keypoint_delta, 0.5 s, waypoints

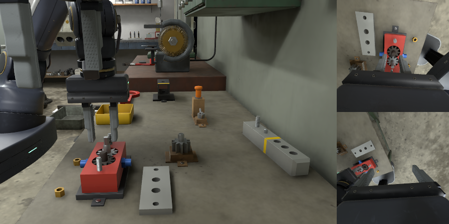R -115 40 316, 0 100 0, -26 0 -97, 110. L -134 205 531, 0 100 0, -100 0 -4, 34. Camera 313, 0 28 96, 100 1 0

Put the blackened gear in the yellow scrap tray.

R500500500501500499501500499 L498510501498500500498501500
